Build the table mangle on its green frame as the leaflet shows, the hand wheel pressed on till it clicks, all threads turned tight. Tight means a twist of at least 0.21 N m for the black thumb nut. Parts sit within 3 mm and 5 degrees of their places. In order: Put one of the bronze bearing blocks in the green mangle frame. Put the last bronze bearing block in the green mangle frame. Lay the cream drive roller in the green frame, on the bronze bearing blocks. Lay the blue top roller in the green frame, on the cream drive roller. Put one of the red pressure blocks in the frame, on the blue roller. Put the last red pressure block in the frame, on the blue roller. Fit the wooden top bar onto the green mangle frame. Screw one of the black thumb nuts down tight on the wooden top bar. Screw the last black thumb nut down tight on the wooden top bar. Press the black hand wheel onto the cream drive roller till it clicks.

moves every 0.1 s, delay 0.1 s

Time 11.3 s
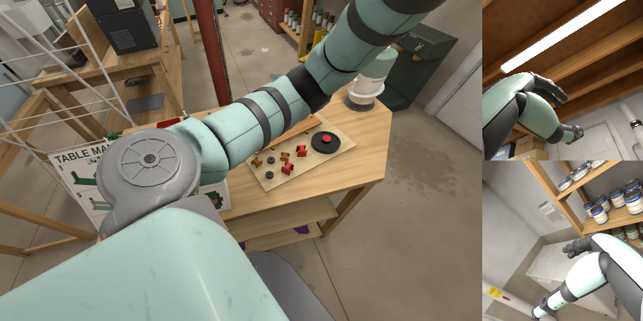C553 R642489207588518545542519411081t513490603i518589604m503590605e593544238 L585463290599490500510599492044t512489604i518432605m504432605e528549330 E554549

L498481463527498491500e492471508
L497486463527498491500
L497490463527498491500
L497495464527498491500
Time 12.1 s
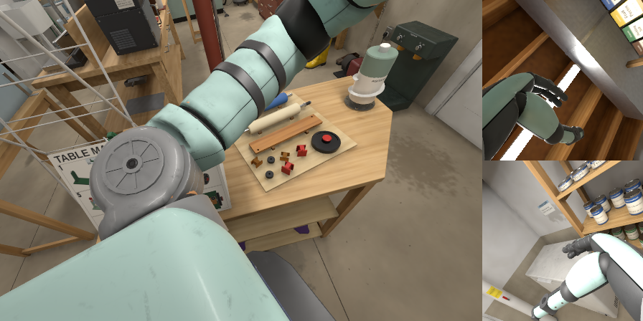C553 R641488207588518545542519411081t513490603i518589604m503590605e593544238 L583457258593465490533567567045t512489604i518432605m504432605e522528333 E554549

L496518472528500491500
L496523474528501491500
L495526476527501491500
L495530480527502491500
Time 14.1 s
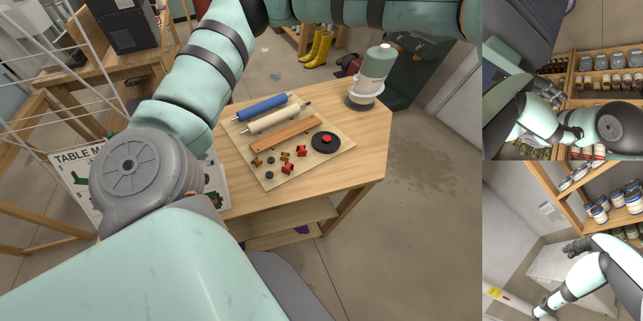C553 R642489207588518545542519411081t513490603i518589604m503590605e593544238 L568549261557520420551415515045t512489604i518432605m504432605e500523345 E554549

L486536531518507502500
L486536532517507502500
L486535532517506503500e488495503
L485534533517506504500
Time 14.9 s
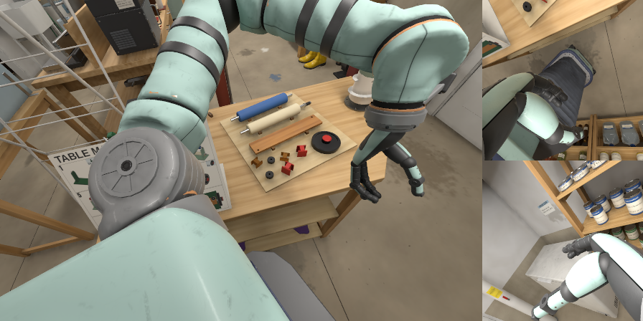C553 R642489207588518545542518411081t513490603i518589604m503590605e593544238 L554582292536562431558427464045t512489604i518432605m504432605e489522349 E554549

L479526537515505507500
L478526537514505507500
L478525537514505507500e494497500
L478525536514505508500
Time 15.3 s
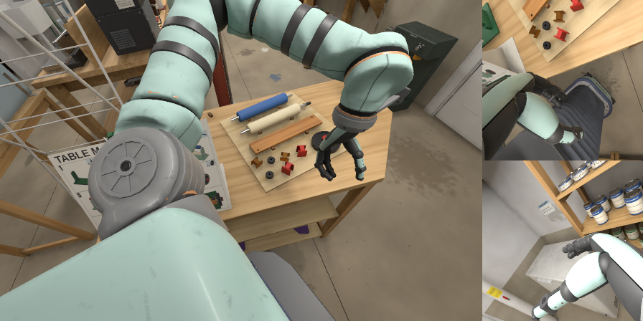C553 R642489207588518545542518411081t513490603i518589604m503590605e593544238 L545593307525577441560440448045t512489604i518432605m504432605e484522350 E554549

L477525536514504508500
L474524535513503508500
L472524534512503509500
L470523533511502510500
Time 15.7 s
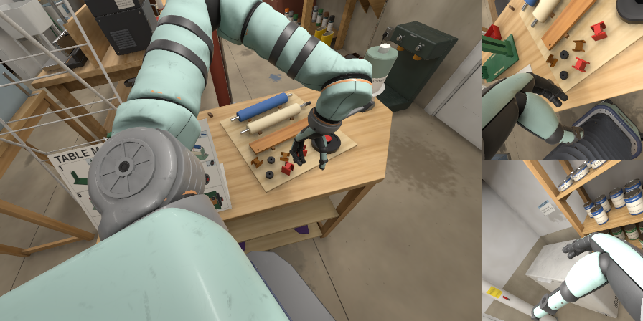C553 R642489207588518545542518411081t513490603i518589604m503590605e593544238 L533605324511589456563459434045t512489604i518432605m504432605e481523350 E554549

L468522532510501510500
L467523532510501510500
L467523532510501510500
L468522532510500510500
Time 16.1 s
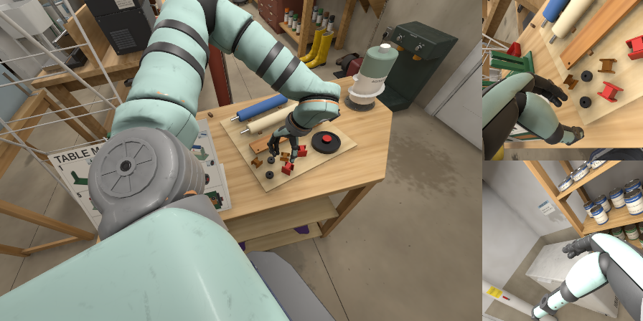C553 R642489207588518545542518411081t513490603i518589604m503590605e594544238 L519616339496595469567479428045t512489604i518432605m504432605e478526352 E554549

L469522530510500510500
L474519525508501508500
L480514519506501506500e501511503
L489506510504500503500e500509502
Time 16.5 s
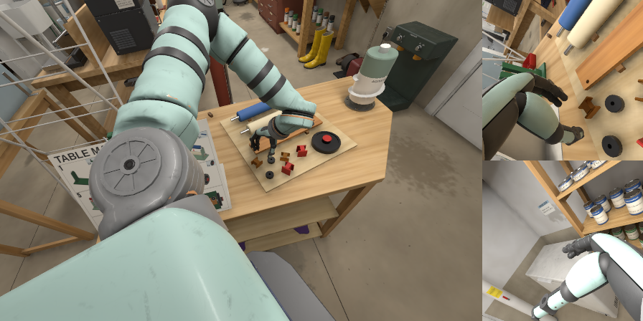C553 R642489207588518545542518411081t513490603i518589604m503590605e594544238 L506625352483596480568497426045t512489604i518432605m504432605e478530353 E554549

L497501502502500501500
L500499499
hold
hold
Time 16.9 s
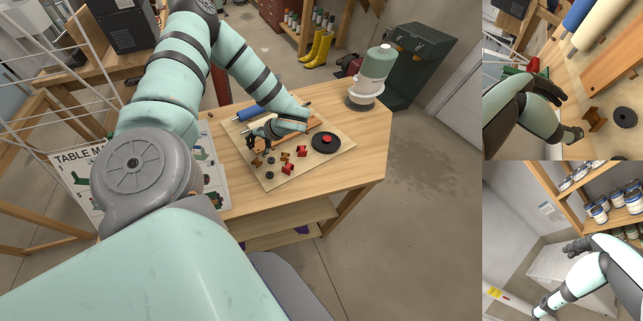C553 R642489207588518545542518411081t513490603i518589604m503590605e594544238 L504627354481597482568500426045t512489604i518432605m504432605e478531353 E554549

L500498499
L500497499
L500496498
hold
hold
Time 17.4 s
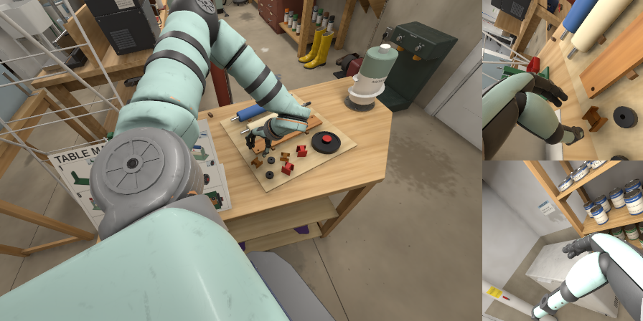C553 R642489207588518545542518411081t513490603i518589604m503590605e594544238 L504626353481597482567500426045t512489604i518432605m504432605e478530353 E554549

hold
L499509499
L498519498
L498522498
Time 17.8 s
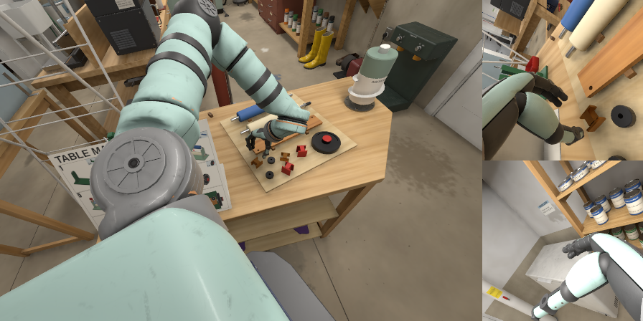C553 R642489207588518545542518411081t513490603i518589604m503590605e594544238 L504631353481597482568500426045t512489604i518432605m504432605e479533353 E554549

L498521498
L498517498
L499513498
L499511499
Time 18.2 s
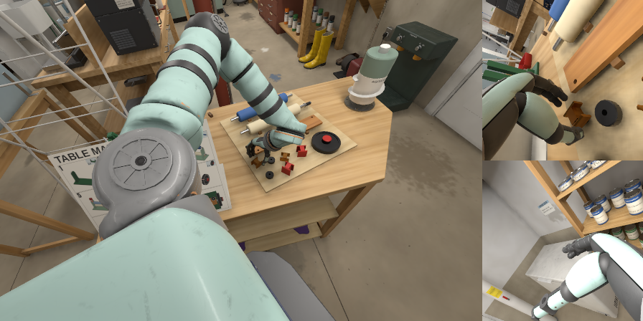C553 R642489207588518545542518411081t513490603i518589604m503590605e594544238 L503640353481596482568500426045t512489604i518432605m504432605e482539354 E554549

L499509499
L499505498
hold
hold
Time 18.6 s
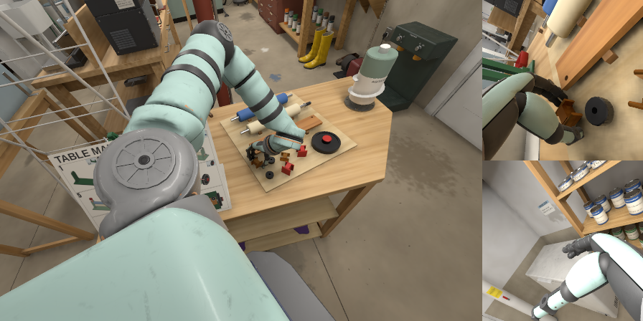C553 R642489207588518545542518411081t513490603i518589604m503590605e594544238 L503642353481597482567500426045t512489604i518432605m504432605e483542354 E554549

hold
Lt500495500i500505500m500504500
hold
Lt500495500i500505500m500505500
Lt500496500i500505500m500504500
Lt500496500i500505500m500504500
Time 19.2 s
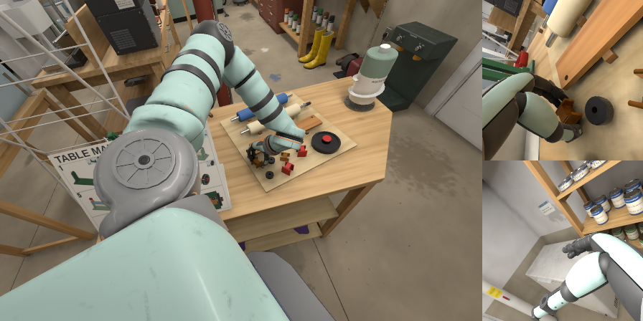C553 R642489207588518545542518411081t513490603i518589604m503590605e594544238 L503642353481597482568500426034t513484604i518438605m504437605e483542354 E554549

Li500505500m500504500
Lt500497500i500505500m500504500
Lt500496500i500505500m500504500
Lt500501500i500500499m500504500
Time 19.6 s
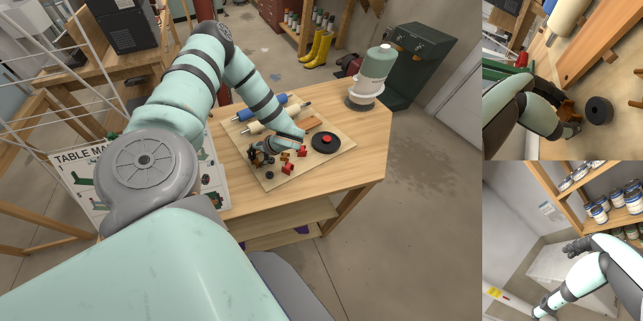C553 R642489207588518545542518411081t513490603i518589604m503590605e594544238 L503642353481597482568500426028t513482604i518442606m504441605e483542354 E554549

Lt500498500i500502499m500499500
Lt501492499i500505499m500501500
Lt501486497i500508498m500502499
L499491500t501486497i500509498m500504499
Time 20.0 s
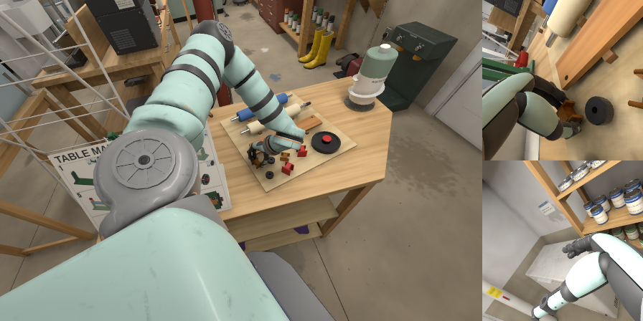C553 R642489207588518545542518411081t513490603i518589604m503590605e594544238 L503642353481597482567500426026t513481604i518443605m504442605e483542354 E554549

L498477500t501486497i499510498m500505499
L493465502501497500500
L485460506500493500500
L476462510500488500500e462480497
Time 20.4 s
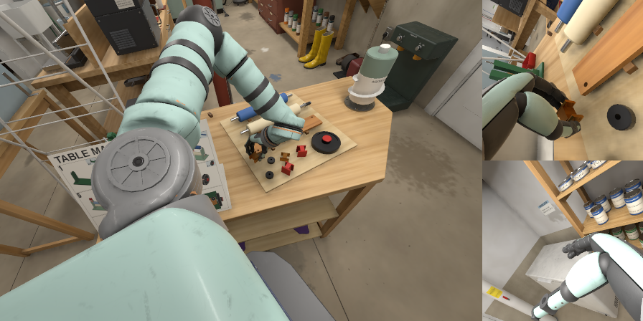C553 R642489207588518545542518411081t513490603i518589604m503590605e593544238 L498627355483597481573500431025t513481605i517444606m503442605e475532353 E554549

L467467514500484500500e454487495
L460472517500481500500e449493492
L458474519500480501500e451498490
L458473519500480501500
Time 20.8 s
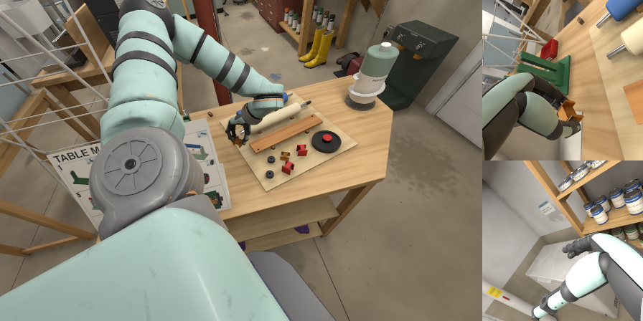C553 R642488207588518545542518411081t513490603i518589604m503590605e594544238 L481615363489597477589499455018t513476604i517447605m503444605e452528349 E554549

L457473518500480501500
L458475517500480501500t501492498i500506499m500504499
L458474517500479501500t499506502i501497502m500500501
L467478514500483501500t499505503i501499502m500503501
